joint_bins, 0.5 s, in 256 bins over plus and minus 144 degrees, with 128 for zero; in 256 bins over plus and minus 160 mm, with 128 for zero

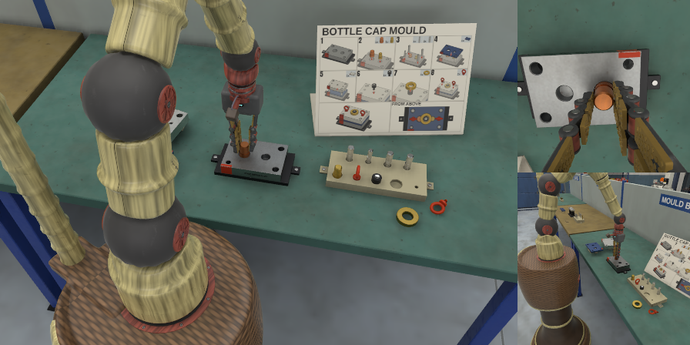R joints -19 12 31 108 1 29 -5, 474 160 939, 0 1 -100, -40 92 1, 24. Torso joints 273. Base. Camera -203 -402 1807, 53 40 -75, 59 -81 -2

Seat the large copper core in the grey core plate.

127 129 129 128 126 126 131 0 128 128 128 128
